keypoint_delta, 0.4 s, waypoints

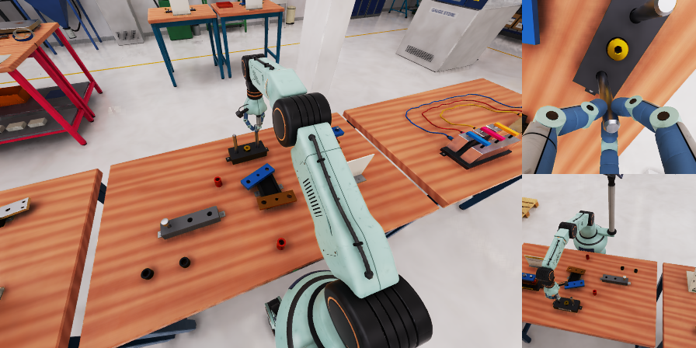R -23 520 671, 0 100 0, -34 0 94, 9, tips 0 -11 146, 10 5 146, -13 8 146. Base. Head -20 52. Camera 658, 0 78 62, 100 0 0

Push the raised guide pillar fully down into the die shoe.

R506498488501500495498500504t500520488i474486480m527483480 B500500500 E499497
